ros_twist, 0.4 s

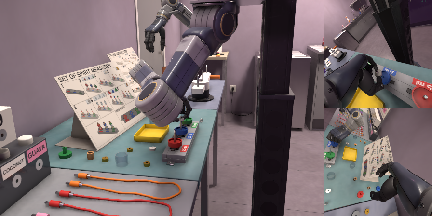R 392 -268 313, 0 0 -100, 50 87 0, 54, tips 15 12 124, 24 81 126, 6 81 126, -10 41 66, -22 39 60. L 208 85 81, -15 2 -99, 62 78 -8, 8, tips 18 -30 106, 19 -62 108, 6 -45 63, -10 -43 56, -22 -42 51. Base. Camera -16 1117 447, 26 -92 -28, -96 -26 -4

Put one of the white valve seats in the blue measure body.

right_twist: {linear: {x: 0.000, y: 0.000, z: 0.000}, angular: {x: 0.00, y: 0.00, z: 0.00}}
right_gripper: {position: 0.054}
right_thumb: {thumb_x: 0.000, thumb_y: 0.000, thumb_z: 0.000}
right_index: {index_x: 0.000, index_y: 0.000, index_z: 0.000}
right_middle: {middle_x: 0.000, middle_y: 0.000, middle_z: 0.000}
right_ring: {ring_x: 0.000, ring_y: 0.000, ring_z: 0.000}
right_little: {little_x: 0.000, little_y: 0.000, little_z: 0.000}
left_twist: {linear: {x: 0.000, y: 0.000, z: -0.024}, angular: {x: 0.00, y: 0.00, z: 0.00}}
left_gripper: {position: 0.000}
left_thumb: {thumb_x: 0.000, thumb_y: 0.000, thumb_z: 0.000}
left_index: {index_x: 0.000, index_y: 0.000, index_z: 0.000}
left_middle: {middle_x: 0.000, middle_y: 0.000, middle_z: 0.000}
left_ring: {ring_x: 0.000, ring_y: 0.000, ring_z: 0.000}
left_little: {little_x: 0.000, little_y: 0.000, little_z: 0.000}
cmd_vel: {linear: {x: 0.000, y: 0.000}, angular: {z: 0.000}}
